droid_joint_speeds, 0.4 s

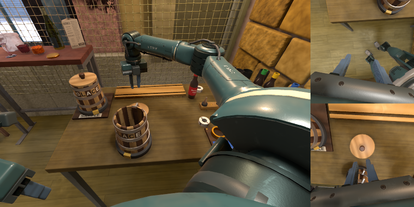R joints 85 47 -83 63 -92 91 38, 571 -373 1047, 0 3 -100, -38 -92 -3, 21. L joints 82 32 -73 125 88 -99 36, 344 67 1100, 6 -10 -99, -82 -57 1, 60. Torso joints 489. Base. Head -43 41. Camera 91 -57 1425, 55 -51 -66, -68 -73 0

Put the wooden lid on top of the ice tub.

[-0.35, -0.15, -0.08, -0.22, -0.11, -0.40, -0.39, 0.54, 0.00, 0.00, 0.00, 0.00, 0.00, 0.00, 0.00, 0.46, 0.000, 0.000, 0.000, 0.000, 0.00, 0.00]
